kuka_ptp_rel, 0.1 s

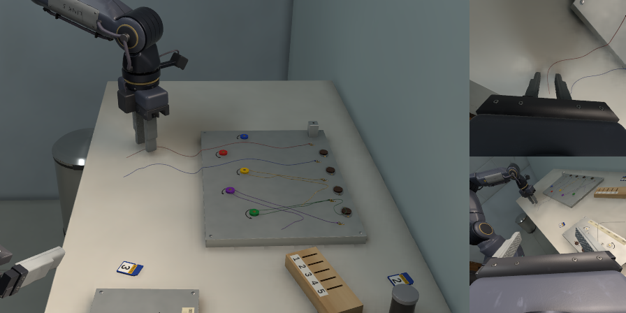R joints -6 16 -14 104 52 72 86, 438 -91 1013, 7 91 -42, 91 -23 -34, 110. L joints 84 40 77 102 117 -75 60, 383 443 818, 1 1 -100, 76 -65 0, 28. Torso joints 405. Camera 768 -531 1397, -18 84 -51, 97 22 3

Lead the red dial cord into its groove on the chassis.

R: PTP_REL {A1 0.01, A2 0.07, A3 0.00, A4 -0.03, A5 0.01, A6 -0.01, A7 -0.02}
L: PTP_REL {A1 -0.20, A2 0.34, A3 -0.10, A4 -0.07, A5 -0.33, A6 -0.05, A7 0.18}
